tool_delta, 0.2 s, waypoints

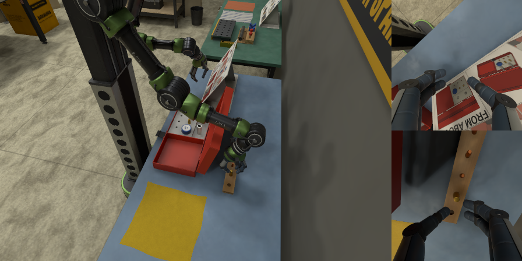R 163 866 557, 4 100 0, 99 -4 11, 24, tips 0 -21 145, 12 20 147, -12 20 146. L 21 829 1212, 0 100 0, 84 0 54, 40, tips 0 29 145, 12 -28 147, -12 -28 147. Base. Camera 947, 0 74 68, 100 0 0

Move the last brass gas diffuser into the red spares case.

R514501504500500504499t500500500i500500500m500499500 L500500500500500500501t500500500i500500500m500500500 B500500500
